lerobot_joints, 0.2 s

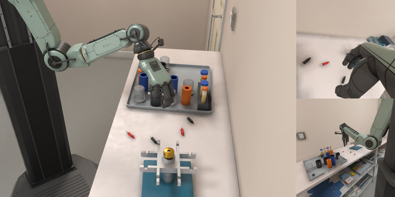R joints -51 12 104 -28 -90 44, 486 363 149, 1 0 -100, 100 0 1, 61, tips 19 16 148, 31 96 150, 9 97 150, -13 49 80. Torso joints 817. Base. Camera 1317 -233 883, -68 44 -58, 54 84 0
{"j1.pos": -50.7, "j2.pos": 11.9, "j3.pos": 104.4, "j4.pos": -28.0, "j5.pos": -90.4, "j6.pos": 43.8, "grip.pos": 53, "thumb_x.pos": 19.1, "thumb_y.pos": 16.1, "thumb_z.pos": 148.4, "index_x.pos": 30.9, "index_y.pos": 96.4, "index_z.pos": 149.6, "middle_x.pos": 8.5, "middle_y.pos": 96.8, "middle_z.pos": 149.7, "ring_x.pos": -13.4, "ring_y.pos": 48.6, "ring_z.pos": 79.6, "t1.pos": 816.5, "forward.pos": 0.0, "left.pos": 0.0, "turn_left.pos": 0.0}

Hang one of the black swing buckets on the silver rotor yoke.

{"j1.pos": -57.8, "j2.pos": 11.3, "j3.pos": 103.6, "j4.pos": -31.5, "j5.pos": -93.7, "j6.pos": 52.1, "grip.pos": 53, "thumb_x.pos": 19.2, "thumb_y.pos": 16.7, "thumb_z.pos": 148.4, "index_x.pos": 30.9, "index_y.pos": 96.6, "index_z.pos": 149.6, "middle_x.pos": 8.5, "middle_y.pos": 96.9, "middle_z.pos": 149.7, "ring_x.pos": -13.4, "ring_y.pos": 48.0, "ring_z.pos": 79.0, "t1.pos": 816.5, "forward.pos": 0.0, "left.pos": 0.0, "turn_left.pos": 0.0}
